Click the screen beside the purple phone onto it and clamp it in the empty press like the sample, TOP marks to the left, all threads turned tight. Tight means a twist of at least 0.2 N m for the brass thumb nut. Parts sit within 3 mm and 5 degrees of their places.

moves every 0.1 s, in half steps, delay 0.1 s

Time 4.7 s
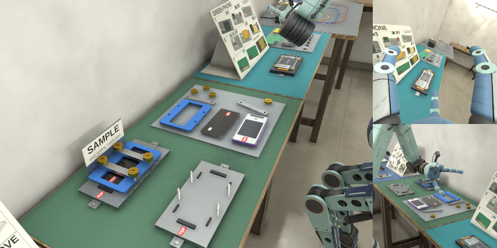C534 R592571519526507596595517473142t500418647i571541647m429541647e628498467

hold
B500501501
B500505502
B501509504
B501514506
B501518508
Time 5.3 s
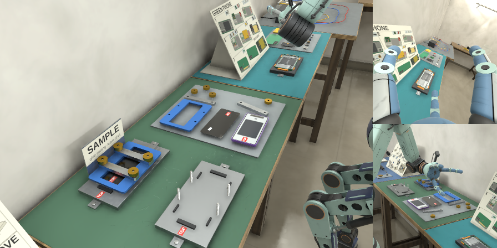C534 R589571517525507596595517474142t500418647i571541647m429541647e626498464

B502522510
B502526511
B502529513
B502532514
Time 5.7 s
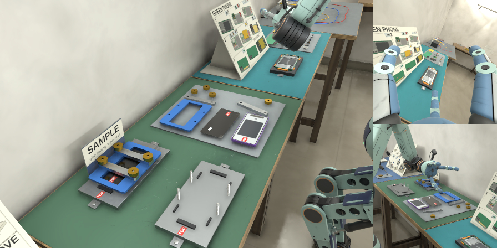C534 R582571509523507597596517476142t500418647i571541647m429541647e620498458

B502534515
B502536516
B502537517
B502538517
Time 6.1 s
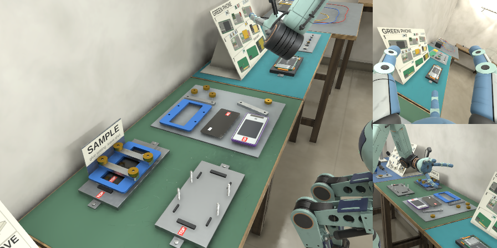C534 R568571492518507598597517481142t500418647i571541647m429541647e608498441

B503538517
B503537516
B502536516
B502534515
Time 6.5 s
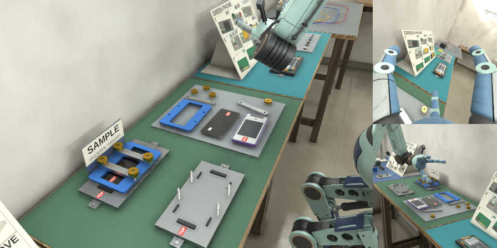C534 R556571475513507599598517486142t500418647i571541647m429541647e598498426

B502531514
B502529513
B502526512
B502523510
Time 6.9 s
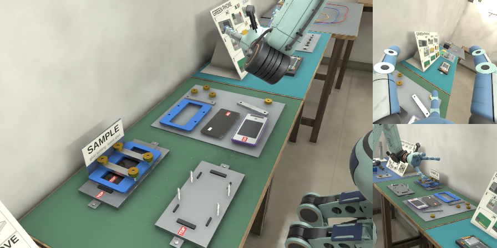C534 R547571462509507599598517490142t500418647i571541647m429541647e592498417

B501519508
B501514506
B501510505
B500506503
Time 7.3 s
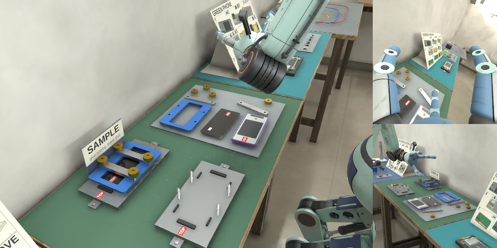C534 R541571452506507600598517493142t500418647i571541647m429541647e587498407

hold
hold
hold
hold
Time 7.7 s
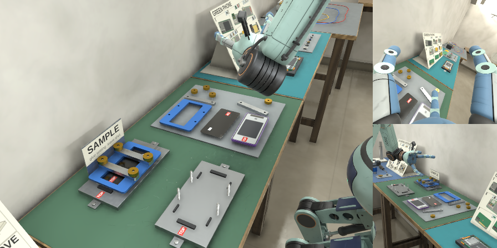C534 R540571451506507600598517493142t500418647i571541647m429541647e587498407

hold
hold
hold
R500504500
R500518500e500516500
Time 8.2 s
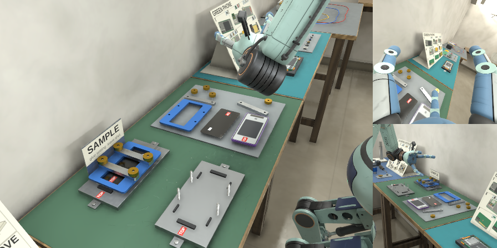C534 R540571451506507600598517493142t500418647i571541647m429541647e587498407

R500534500e500534502
R500542500e499544504
R500538500e501540504
R500528500e501530504
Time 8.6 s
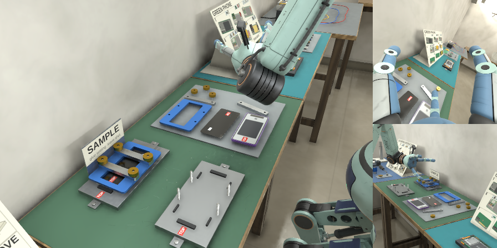C534 R540578451506507600598517493142t500418647i571541647m429541647e586504407

R500512500
R500502500
hold
hold
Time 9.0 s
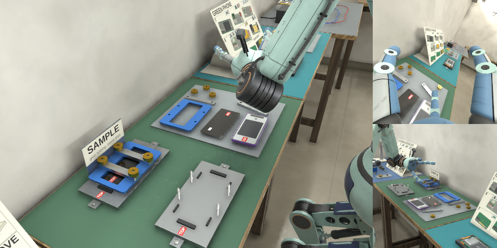C534 R540581451506507600598517493142t500418647i571541647m429541647e586508408

hold
E498500
E483500
E454501
E420502
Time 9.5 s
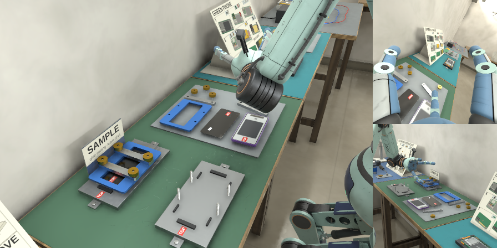C534 R540581451506507600598517493142t500418647i571541647m429541647e586508408

E391503
E373503
E371503
E385503
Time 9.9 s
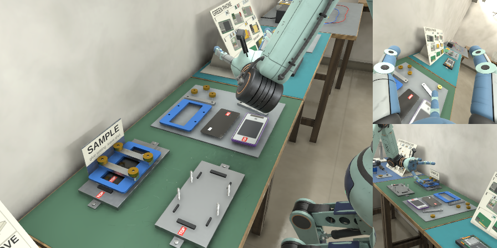C534 R540581451506507600598517493142t500418647i571541647m429541647e586508408

E414502
hold
hold
hold
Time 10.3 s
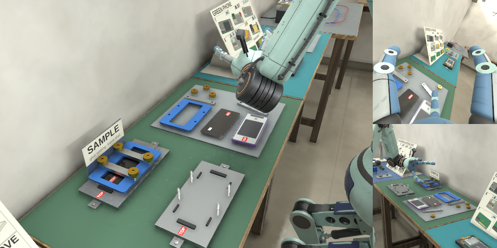C534 R540581451506507600598517493142t500418647i571541647m429541647e586508408

hold
hold
hold
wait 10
R499504499494500511500t500508500i493496500m507496500
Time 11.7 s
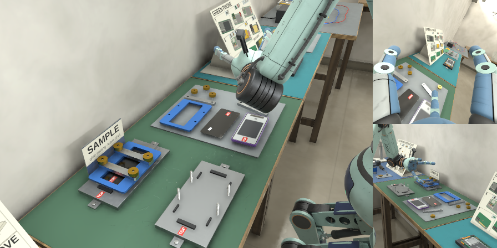C534 R540581451506507600598517493142t500418647i571541647m429541647e586508408

R497508500488500522500t500512500i490494500m510494500
R494514500481502536500t500511500i490495500m510495500
R493518501474504548500t500508499i491495499m509495499
R492522500466508558500t500506500i497498500m503498500
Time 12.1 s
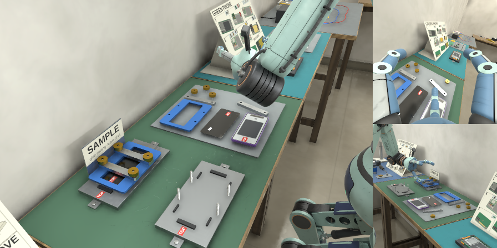C534 R539584451504519598593536489122t500431647i560535647m440535647e589506408

R492526500462512562500t500505500i497498500m503498500
R490528498459518565500t500497501i496498501m504498501
R490526501457522563500t500501501i489494501m511494501
R490526501456524562500t500501500i501500500m499500500
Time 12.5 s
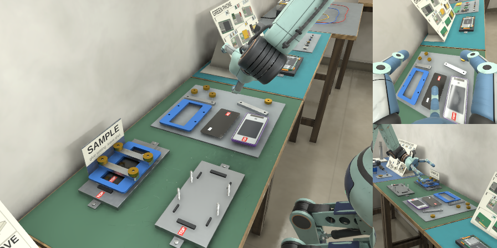C534 R537591450499547588565568465112t500433647i554532647m446532647e598502411

R492528500455528560500t500506500i496497500m504497500
R492528500453534556500t500502499i504502499m496502499
R490526501454536553500
R489528502452540551500
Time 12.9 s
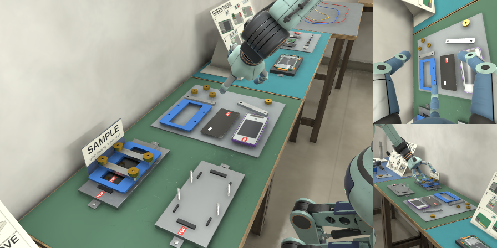C534 R534598450489575566515567427107t500438647i553530647m447530647e610498415

R491528502450542546500
R490528501448544541500
R490528501449546539500
R490530501446548533500
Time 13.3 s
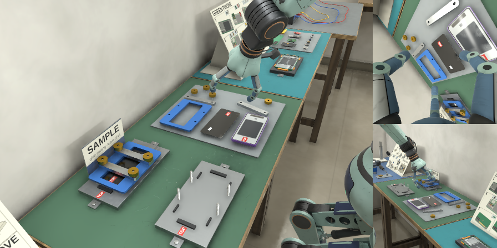C534 R532605449480590539469532410110t500437647i554531647m445531647e614497416

R491532502446550527500
R489540502450554516500
R486550502453556502500
R483556499464550487500
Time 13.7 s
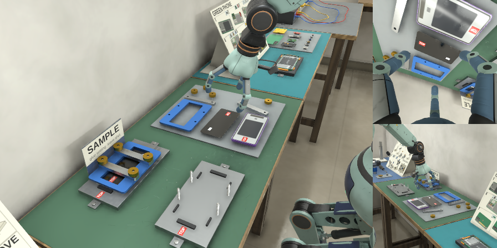C534 R530612449477596515437497423110t500437647i555531647m445531647e611498418

R485558498474542475500
R489552497483534475500
R493542498490526480500
R497532500495516488500
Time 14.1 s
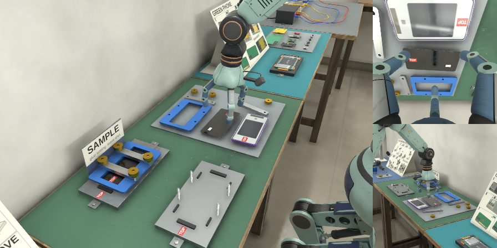C534 R527624449496600502416497446110t500437647i555531647m445531647e595505424

R497522500
R500512500499500499500
hold
hold
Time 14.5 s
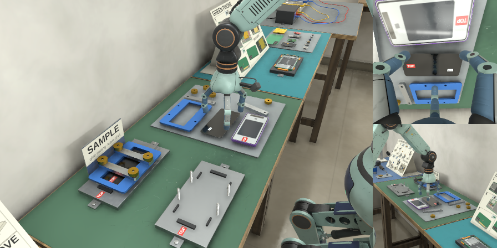C534 R527628449500600500413500450110t500437647i555531647m445531647e589509426

hold
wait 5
R500512500
R500526500
R500532500
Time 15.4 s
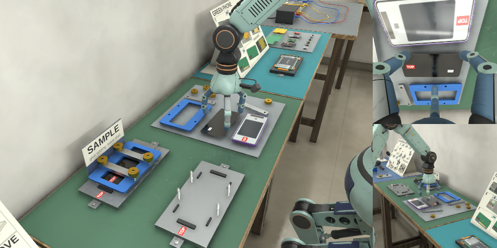C534 R527631449500600500414500450110t500437647i555531647m445531647e588510427

R500530500
R501524499
R501518499
R500510500
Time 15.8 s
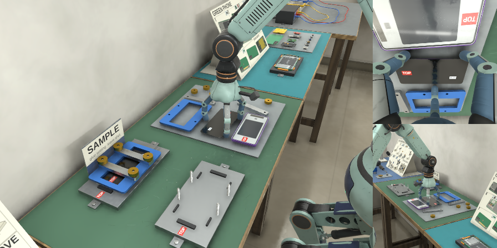C534 R527636448500600500414500450110t500437647i555531647m445531647e585511428

hold
hold
hold
R500502500
hold
hold
Rm508496501
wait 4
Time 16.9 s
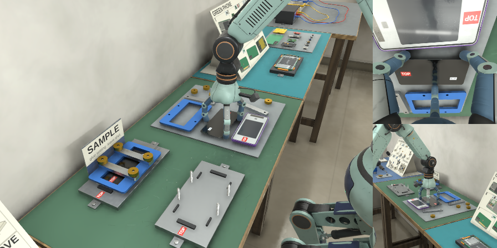C534 R527637449499600500414499450108t500437647i555531647m448530647e585512428

hold
hold
Rm505497500
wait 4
R501500499
hold
R500500500m504498500
Rm505498500
